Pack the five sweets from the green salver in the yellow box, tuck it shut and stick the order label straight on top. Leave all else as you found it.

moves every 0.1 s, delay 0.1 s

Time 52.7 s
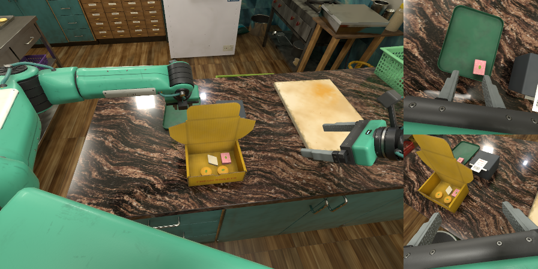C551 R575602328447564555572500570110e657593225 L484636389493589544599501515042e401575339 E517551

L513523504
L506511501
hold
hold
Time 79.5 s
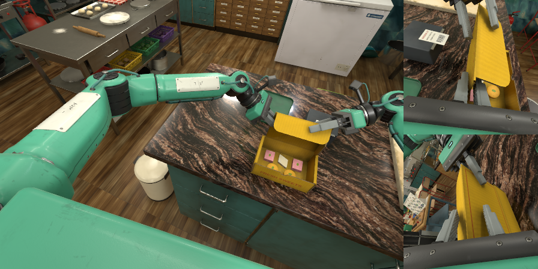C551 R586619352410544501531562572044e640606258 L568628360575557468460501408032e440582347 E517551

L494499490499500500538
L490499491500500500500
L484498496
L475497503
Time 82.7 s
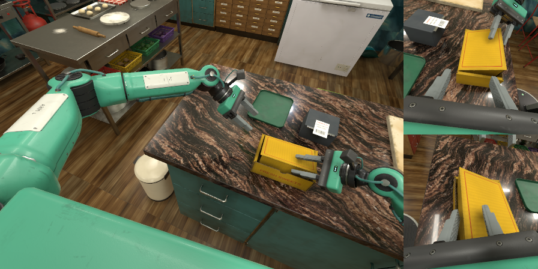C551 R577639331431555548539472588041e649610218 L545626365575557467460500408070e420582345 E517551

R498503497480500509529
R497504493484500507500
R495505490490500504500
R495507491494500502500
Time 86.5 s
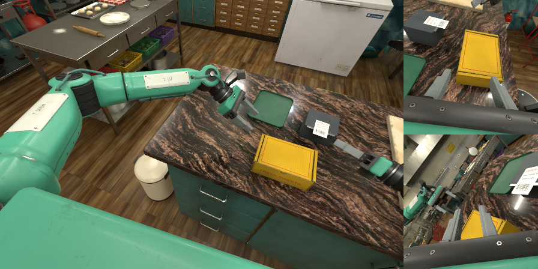C551 R609623343442507581560571537030e645614205 L545626365575557467460500408070e420582345 E517551

R521500515494518521500
R521500514495518520500
R519501512495516518500
R514500508496512514500
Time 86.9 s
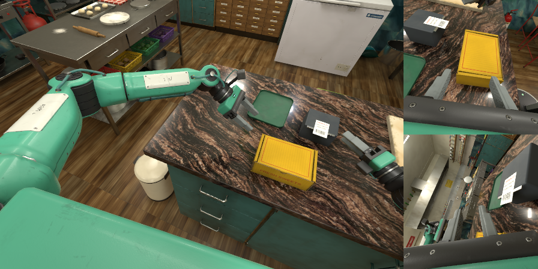C551 R618623349463500593543589516030e642618205 L545626365575557467460500408070e420582345 E517551

R508499505497508509500
R503500502499504504500
R500499500500502501500
hold
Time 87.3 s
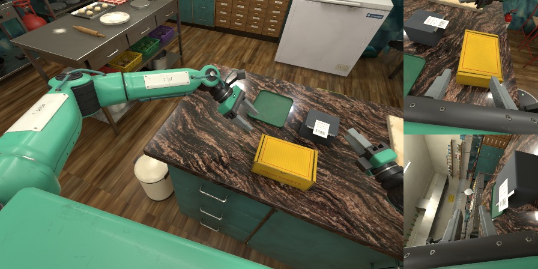C551 R620623351471500596536593511030e642619205 L545626364575557467460500408070e420582345 E517551

hold
R499505500499499502500
R499512502498499506500
R498522504497500512500
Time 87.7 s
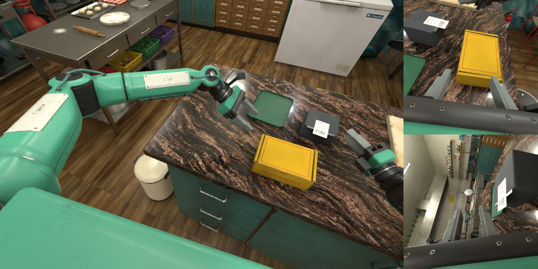C551 R620626352470500596532594510030e641620206 L545626365575557467460500408070e420582345 E517551

R498530505495500517500
R497534507494499518500
R496532509495499516500
R495523513497499512500
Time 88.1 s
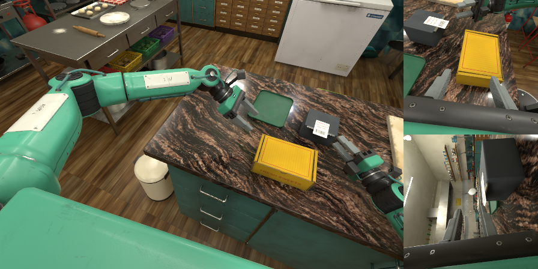C551 R620640355469500595507600502030e634628210 L545626365575557467460500408070e420582345 E517551

R494513517498500507500
R493506520498500503500
R493502520499500501500
R495499515
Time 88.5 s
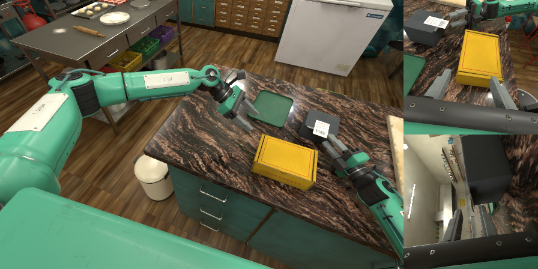C551 R617644363469500595500600500030e631631218 L545626364575557467460500408070e420581345 E517551

R496499509
R498499503
hold
hold
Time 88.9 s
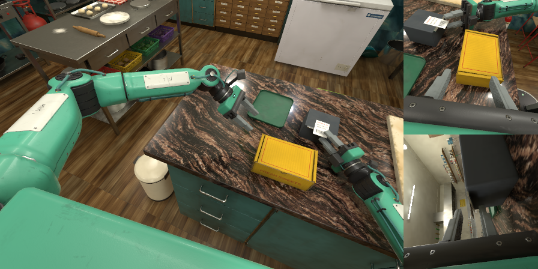C551 R616644366469500595500600500030e631631221 L545626364575557467460500408070e420581345 E517551

R499499499500500500470
hold
hold
hold
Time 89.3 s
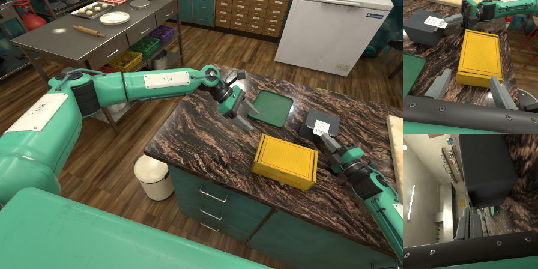C551 R616645366469500595500600500000e631631221 L545626364575557467460500408070e420581345 E517551

hold
hold
hold
R498498498
R497497496
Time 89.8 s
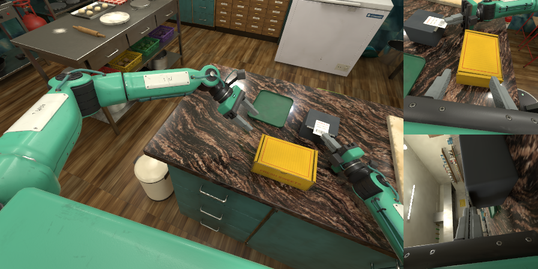C551 R616644366469500595500600500000e631631221 L545626364575557467460500408070e420581345 E517551

R495495491
R494492488
R492490485
R491489484
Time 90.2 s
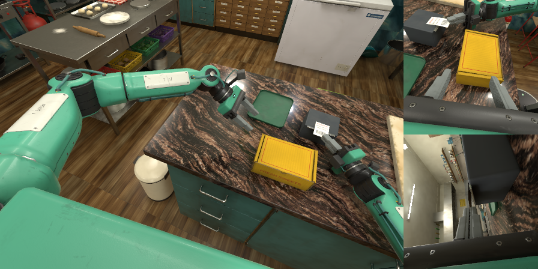C551 R614642362469500595500600500000e632630216 L545626364575557467460500408070e420581345 E517551

R491485484
R491480485
R493475486
R493473488
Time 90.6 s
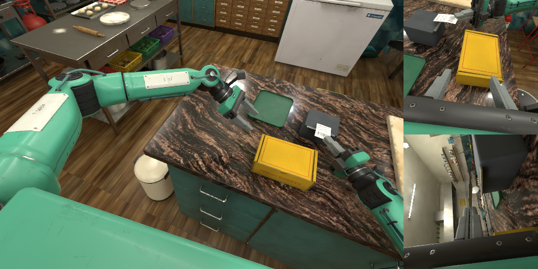C551 R611635356469500595500600500000e637625210 L545626364575557467460500408070e420582345 E517551

R494477491
R496484494
R498492497
hold
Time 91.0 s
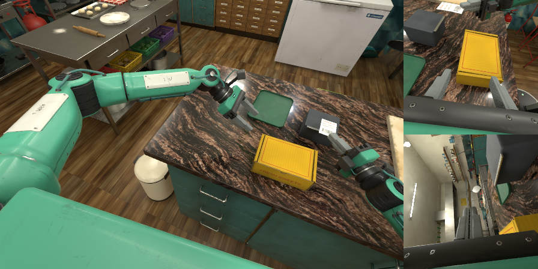C551 R609627353469500595500600500000e641621208 L545626365575557467460500408070e420582345 E517551

R499499499
hold
hold
hold
R493498497497500501500
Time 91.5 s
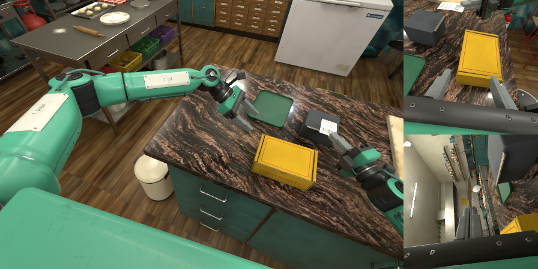C551 R609627353469500595500600500000e641621208 L545626364575557467460500408070e420582345 E517551

R486496494493499503500 L500499499500499500460
R476494490487498506500 L505500496500498500460
R468494486482498509500 L511501493501496501460
R466494484480499509500e533438523 L519501489501493502460e513490505
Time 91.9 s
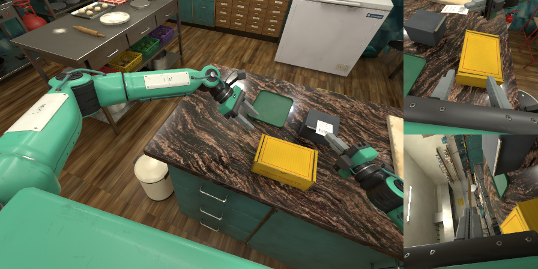C551 R602625350467511594493599486000e652603212 L547626364576558469462500407035e421581345 E517551

R467494483480498509500e523448523 L526502486501491503472e518484507
R466496482480498509500e515461521 L531502484501489503500
R465499482481498508500e509472521 L534503482501488504500
R467505484485497507500 L530502483501489503500
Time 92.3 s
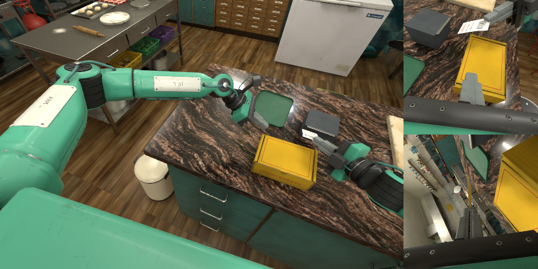C551 R587623343463533587480589458000e659586220 L559628358577561481476499403000e431572349 E517551

R474513488491498504500 L522501488501492502500
R480516492496499502500 L511500493501495501500
R486513495 L503499497
R492508497
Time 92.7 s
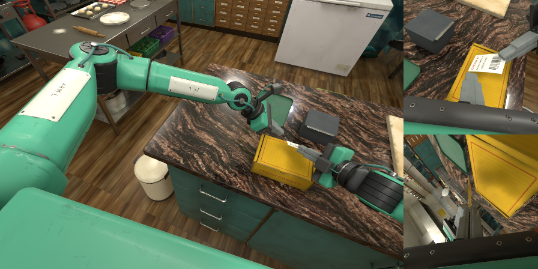C551 R577629339459540582476582448000e658590223 L568629354576564489486500401000e438564350 E517551

hold
hold
hold
hold
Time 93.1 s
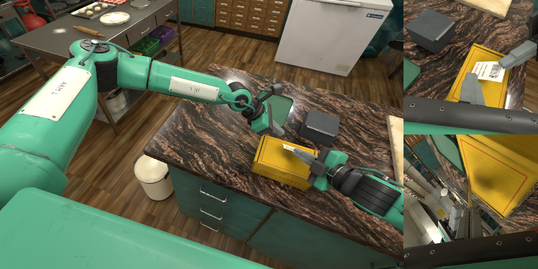C551 R576630338459540582477582448000e658590223 L568629354576564490486500401000e439564350 E517551

R499501499
R498504499500499500500
R498507498
R498510497500498500500
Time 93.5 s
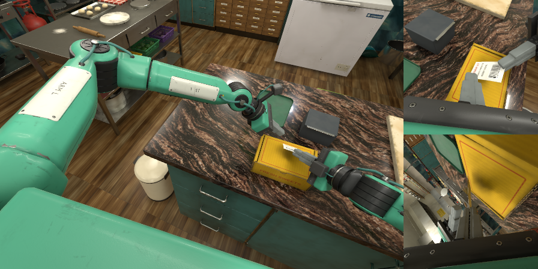C551 R576632338458540581477582448000e657591223 L568629354576564489486500401000e439564350 E517551

R498513497500497500500 L501501498
R498514497 L504504496
R498513496500498500500 L508509494
R498511497500498499500 L512511493
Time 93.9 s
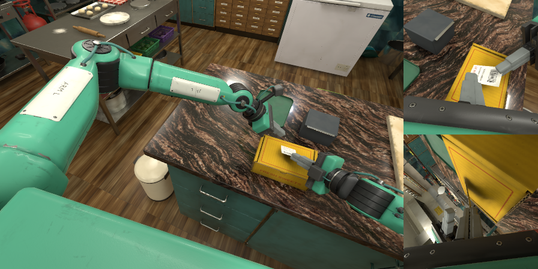C551 R576638337455540580479582447000e657593222 L569630353576564489486500401000e441565350 E517551

R499509498500498499500 L514513491
R499506498 L514514491
L513514491500499500500
R498499499 L511513492
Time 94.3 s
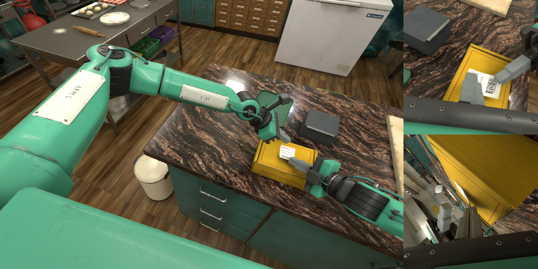C551 R576641337454541579480582446000e656594222 L576637350576564489486500401000e449568350 E517551

L506512495
L502512497
L500511499
L499510499
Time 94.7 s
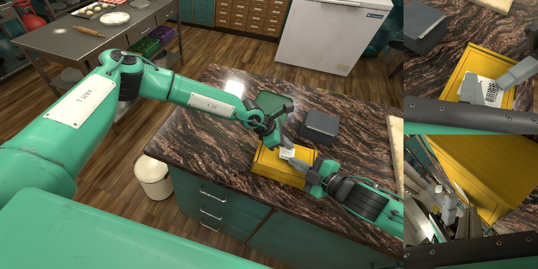C551 R576641337454541579480582446000e656594223 L579643349576564490487500401000e452571349 E517551

L499506499
R499499499500500500515 L498505499
hold
R499499499
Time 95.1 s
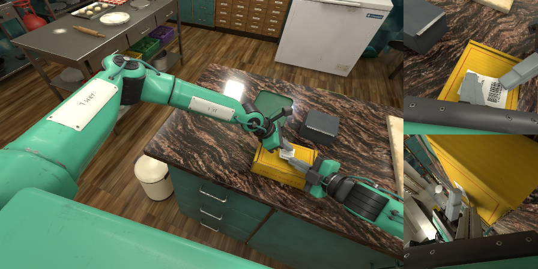C551 R576641337454541579480582446013e657594223 L579644349577563490487500401000e452573349 E517551

hold
hold
R500498500
R500497500
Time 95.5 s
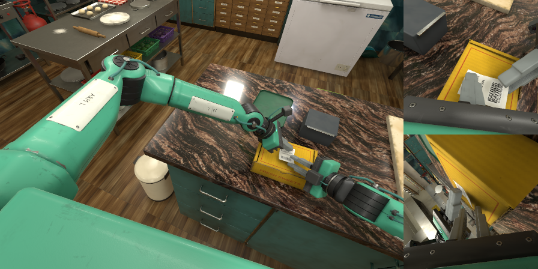C551 R576641337454541579480582446016e657593223 L579644349577563490487500401000e452573349 E517551

R502495497
R503494493
R506492488
R508490484
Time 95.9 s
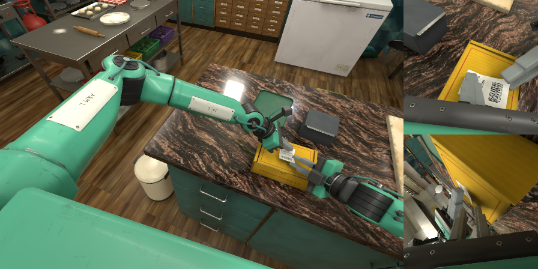C551 R578639335454541579480582446016e658590220 L579644349577563490487500401000e452573349 E517551

R511487479
R512484475
R514481473 L497504496
R514481473 L496504493
